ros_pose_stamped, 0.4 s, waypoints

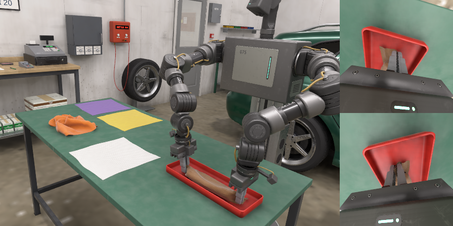R 540 -22 825, -8 10 -99, -100 1 8, 7. L 543 242 824, -9 -10 -99, 100 -1 -9, 3. Base. Camera 1288 619 1389, -67 -67 -31, -72 69 5
right_pose: {position: {x: 0.5400, y: -0.0218, z: 0.8255}, orientation: {x: -0.701, y: 0.710, z: 0.066, w: 0.008}}
right_gripper: {position: 0.0067}
left_pose: {position: {x: 0.5432, y: 0.2421, z: 0.8244}, orientation: {x: 0.707, y: 0.704, z: -0.066, w: 0.005}}
left_gripper: {position: 0.0031}
base: {forward: 0.0000, left: 0.0000, turn_left: 0.000}

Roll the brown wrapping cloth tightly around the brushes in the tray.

right_pose: {position: {x: 0.5424, y: -0.0220, z: 0.8236}, orientation: {x: -0.701, y: 0.710, z: 0.060, w: 0.013}}
right_gripper: {position: 0.0061}
left_pose: {position: {x: 0.5454, y: 0.2420, z: 0.8229}, orientation: {x: 0.708, y: 0.704, z: -0.061, w: 0.013}}
left_gripper: {position: 0.0051}
